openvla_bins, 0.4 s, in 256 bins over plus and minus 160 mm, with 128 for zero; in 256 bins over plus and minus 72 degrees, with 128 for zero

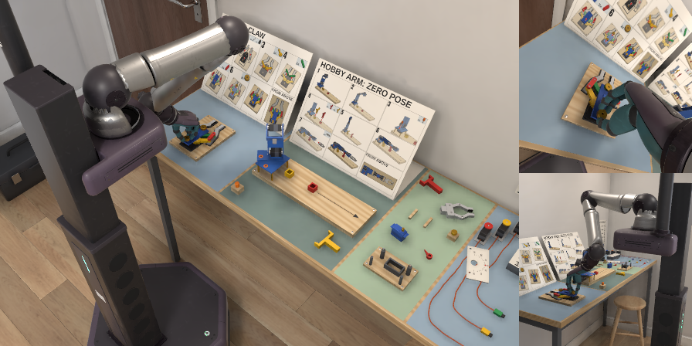R -246 -123 1797, 2 69 72, 75 -49 45, 14, tips 15 31 125, 24 60 125, 6 60 125, -10 43 56, -22 42 51. Base. Camera 1248, -3 -70 -72

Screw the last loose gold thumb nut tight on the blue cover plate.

128 128 128 130 184 186 0 128 128 128 128 128 128 128 128 128 128 128 128 128 128 128 128 128 128
